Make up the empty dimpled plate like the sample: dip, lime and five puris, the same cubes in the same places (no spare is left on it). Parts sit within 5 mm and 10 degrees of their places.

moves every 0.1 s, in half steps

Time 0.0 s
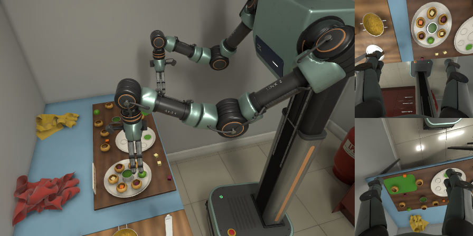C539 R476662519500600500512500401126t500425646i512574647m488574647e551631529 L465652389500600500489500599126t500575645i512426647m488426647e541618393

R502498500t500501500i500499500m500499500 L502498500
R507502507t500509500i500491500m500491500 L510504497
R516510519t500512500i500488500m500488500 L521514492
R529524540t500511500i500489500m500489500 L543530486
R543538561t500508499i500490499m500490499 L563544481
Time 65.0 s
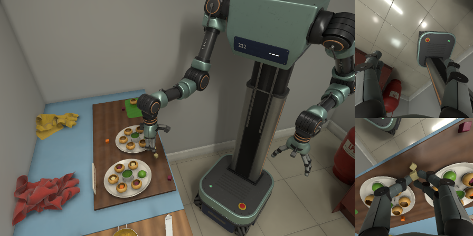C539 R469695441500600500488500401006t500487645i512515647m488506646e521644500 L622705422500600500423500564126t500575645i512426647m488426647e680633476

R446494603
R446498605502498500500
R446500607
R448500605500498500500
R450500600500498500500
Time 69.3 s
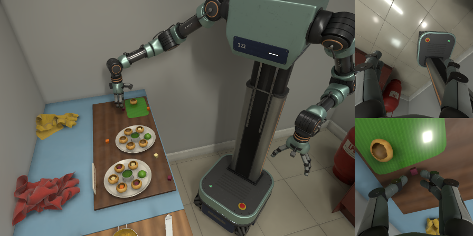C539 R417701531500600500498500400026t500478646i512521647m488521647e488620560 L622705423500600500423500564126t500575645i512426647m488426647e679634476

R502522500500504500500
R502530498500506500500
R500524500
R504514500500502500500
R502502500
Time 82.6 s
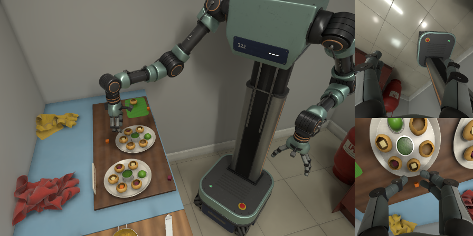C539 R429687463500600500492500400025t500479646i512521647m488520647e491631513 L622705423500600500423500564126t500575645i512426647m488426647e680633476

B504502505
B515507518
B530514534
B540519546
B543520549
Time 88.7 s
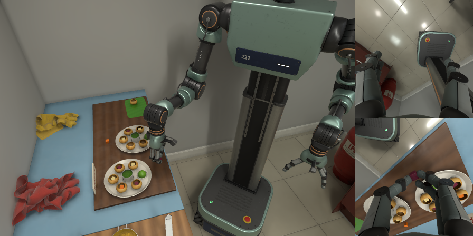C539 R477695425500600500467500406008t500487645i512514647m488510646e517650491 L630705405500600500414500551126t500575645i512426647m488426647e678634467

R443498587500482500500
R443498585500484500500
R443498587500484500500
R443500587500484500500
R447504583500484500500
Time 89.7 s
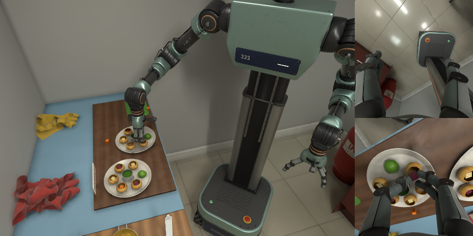C539 R455699457500600500492500400008t500487645i512514647m488510646e489629528 L630705405500600500414500551126t500575645i512426647m488426647e678634467

hold
hold
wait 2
R502498498
hold
R502498498
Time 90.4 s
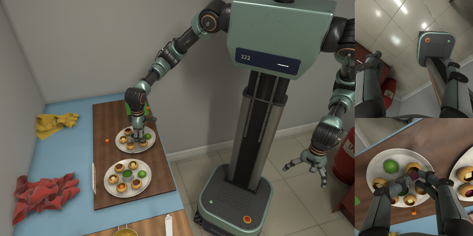C539 R455699457500600500492500400008t500487645i512514647m488510646e489629528 L630705405500600500414500551126t500575645i512426647m488426647e678634467

R502498500
hold
hold
R502502502
R502506502500498500500
R502510500
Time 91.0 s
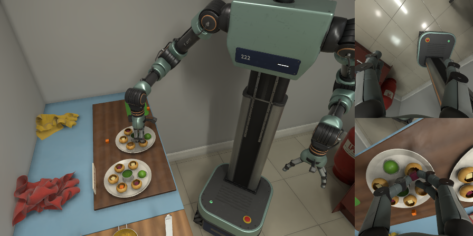C539 R455700457500600500492500400008t500487645i512514647m488510646e490629527 L630705405500600500414500551126t500575645i512426647m488426647e678634467

R502508500
R502504500
hold
hold
hold
Rt500502500i500496499
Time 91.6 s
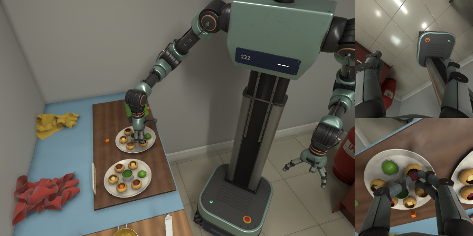C539 R455701457500600500493500400008t500487645i512514647m488510646e491630527 L630705405500600500414500551126t500575645i512426647m488426647e678634467

R500500500t500501500i500499500
Rt500499500i500502500m500502500
Rt500497500i500503500m500503500
Rt500496499i500504499m500505500
Rt500492500i500507500m500509501
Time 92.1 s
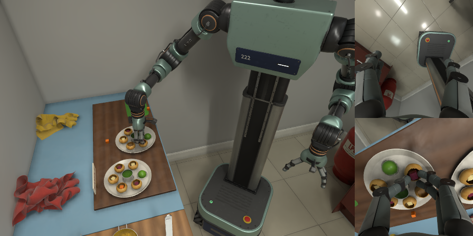C539 R455701457500600500492500400013t500484645i512516647m488512646e491631527 L630705405500600500414500551126t500575645i512426647m488426647e678634467

Rt500494500i500506500
Ri500503500m500506501
Rm500503500
Rm500502500
hold
hold
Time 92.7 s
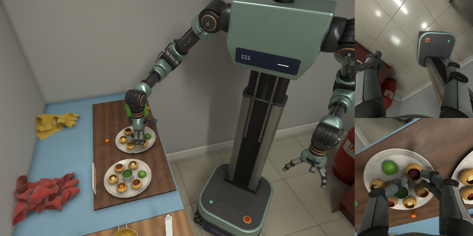C539 R455701457500600500492500400026t500478645i512521647m488521647e491631527 L630705405500600500414500551126t500575645i512426647m488426647e678634467

R500490500
R498476500
R482470503500502500500
R454472508500506500500
R423480512500508500500
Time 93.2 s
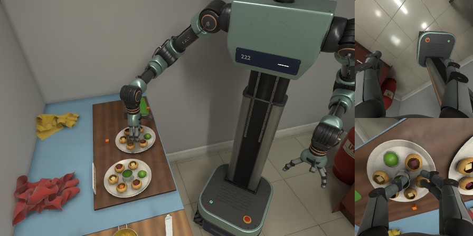C539 R448696458500600500490500401026t500478645i512521647m488521647e486626527 L630705405500600500414500551126t500575645i512426647m488426647e678634467

R401488514500508500500
R389494515500510500500
R387498517500512500500
R393504517500510502500
R395512515500510502500
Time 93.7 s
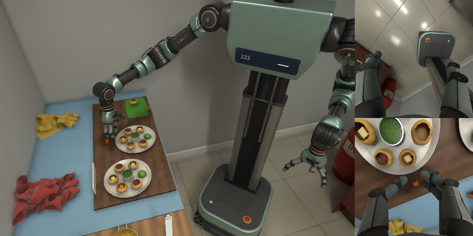C539 R419696462501600500481500402026t500478645i512521647m488521647e478623516 L630705405500600500414500551126t500575645i512426647m488426647e678633467

R419520511500510502500
R450528506500508502500
R480524504500506502500
R496510502
hold
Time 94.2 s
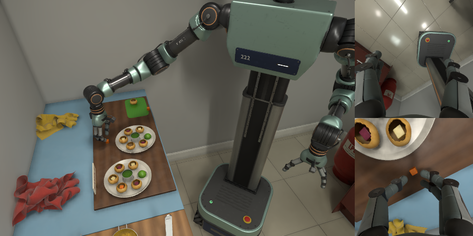C539 R409701463500600499475500403026t500478645i512521647m488521647e475624504 L630705405500600500414500551126t500575645i512426647m488426647e678633467

hold
hold
R502510500502496500500
R502522500502492500500
R502528498500492500500
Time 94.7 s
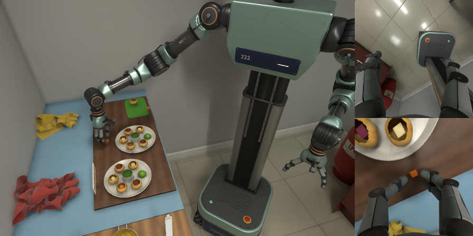C539 R409704463501600500479500402026t500478645i512521647m488521647e475625502 L630705405500600500414500551126t500575645i512426647m488426647e678634467

R502526500500492502500
R502516500
hold
hold
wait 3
R502496502
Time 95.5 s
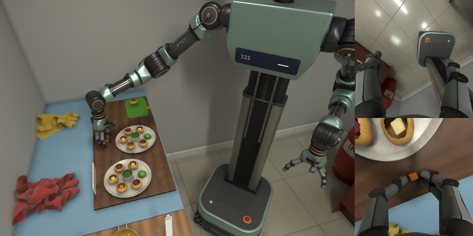C539 R409708463500600500481500402026t500478645i512521647m488521647e476626500 L630705405500600500414500551126t500575645i512426647m488426647e678634467

hold
R502496502
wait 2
Rt500505500i500494500m500495500
hold
Rt500505500i500494500m500495500
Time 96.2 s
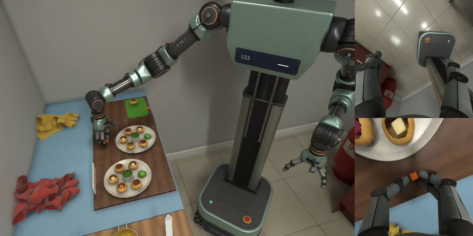C539 R409707463500600500481500402018t500482645i512517647m488517647e476625500 L630705405500600500414500551126t500575645i512426647m488426647e678634467

Rt500505500i500494499m500495500
Rt500505500i500494499m500495500
Rt500505500m500495500
Rt500502499i500498499m500499499
Rt500503498i500496498m500499499
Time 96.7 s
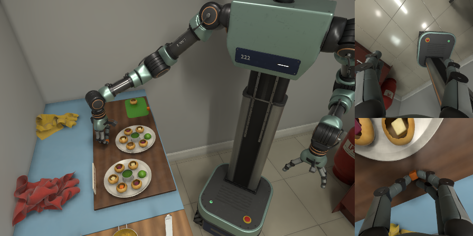C539 R409707463500600500481500402010t500486646i512514647m488512646e476625500 L630705405500600500414500551126t500575645i512426647m488426647e678634467

R502490502
R502474502t500505498i500494498m500498499
R510456497498498500500t500505499i500494499
R527444490498494500500m500498500
R555448483500492500500t500504499
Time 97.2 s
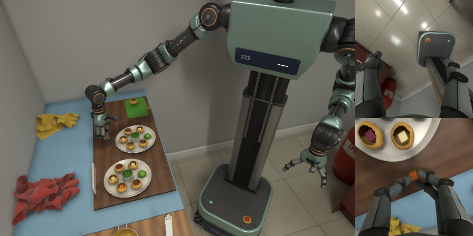C539 R413698462499600500484500401008t500487645i512514647m488510645e476624507 L630705405500600500414500551126t500575645i512426647m488426647e678634467

R584464475500490500500
R600482470500488498500
R604494465500490498500
R590504469500494498500
R570514476500496498500
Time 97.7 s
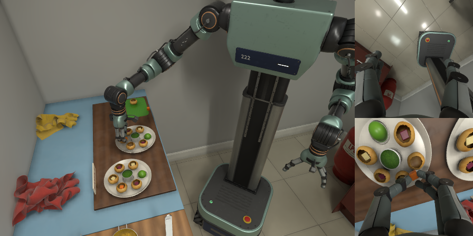C539 R437696454500600500492500400008t500487645i512514648m488509646e482628518 L630705405500600500414500551126t500575645i512426647m488426647e678634467

R541520487
R522526494
R506522498
R500510500
hold
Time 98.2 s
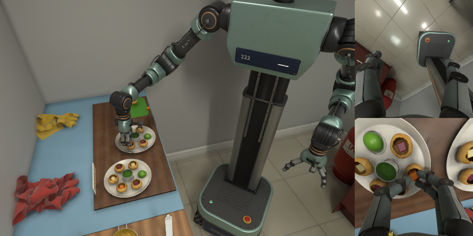C539 R440701453500600500492500400008t500487645i512514648m488509646e487632516 L630705405500600500414500551126t500575645i512426647m488426647e678634467

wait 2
Rt500502500i500496499
R502500500t500499500i500499500
Rt500499500i500502500m500502500
R500496500t500497500i500503500m500503500
R500480502t500496500i500504500m500505500
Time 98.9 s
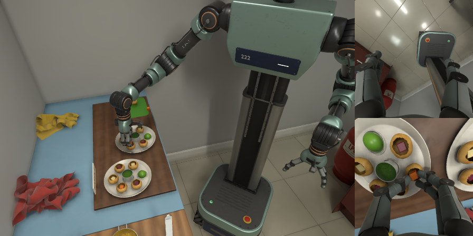C539 R440701453500600500492500400011t500485646i512516648m488511646e486632516 L630705405500600500414500551126t500575645i512426647m488426647e678634467

R500464504t500492499i500507499m500509500
R497446514t500485500i500514499m500517501
R490432529t500482500i500518499m500521501
R478444556
R470464579i500508500
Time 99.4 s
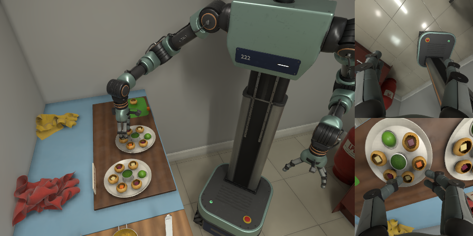C539 R438688459500600500492500400049t500466646i512533647m488531647e478619527 L630705405500600500414500551126t500575645i512426647m488426647e678634467

R469482587
R469490587
R475496568
R482496548
R490498523
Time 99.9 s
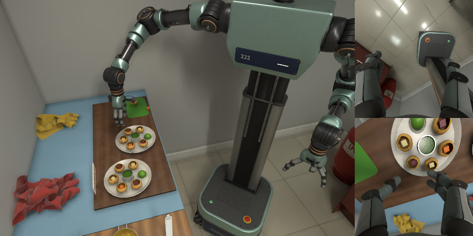C539 R430686478500600500492500400055t500464646i512536647m488535647e467585535 L630705405500600500414500551126t500575645i512426647m488426647e678634467

R497496508
hold
hold
R504498500
hold
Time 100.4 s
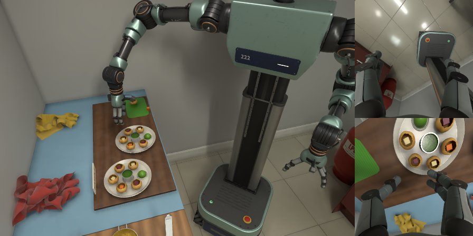C539 R430686479500600500492500400055t500464646i512536647m488535647e465580533 L630705405500600500414500551126t500575645i512426647m488426647e678634467

hold
hold
hold
hold
hold
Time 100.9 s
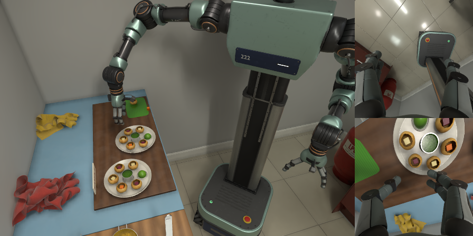C539 R430686479500600500492500400055t500464646i512536647m488535647e465580533 L630705405500600500414500551126t500575645i512426647m488426647e678634467

done
